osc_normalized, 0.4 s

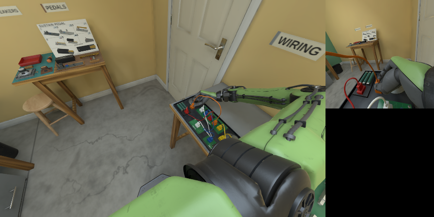R 419 -432 44, 8 72 -69, 100 -4 8, 2, tips 17 36 124, 16 60 126, 7 45 62, -10 43 55. Base. Head -29 52. Camera 115 -36 569, 55 -30 -78, -48 -88 0

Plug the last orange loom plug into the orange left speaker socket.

[0.000, 0.003, -0.009, -0.007, -0.003, -0.004, 1.00, 0.000, 0.000, 0.000, 0.000, 0.000, 0.000, 0.000, 0.000, 0.000, 0.000, 0.000, 0.000, 0.000, 0.000, 0.000, 0.000, 0.000]
